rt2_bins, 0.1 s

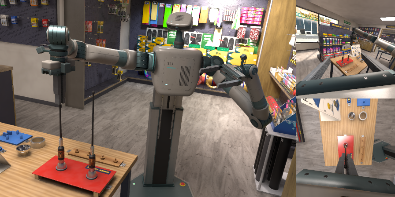R 640 -596 346, 0 0 -100, -84 54 0, 9. L 480 75 443, 37 -92 -12, -87 -39 30, 128. Base. Camera 1640 -367 695, -95 12 -30, 10 99 8

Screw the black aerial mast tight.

0 128 128 128 128 128 126 255 128 128 128 128 128 128 0 128 128 128
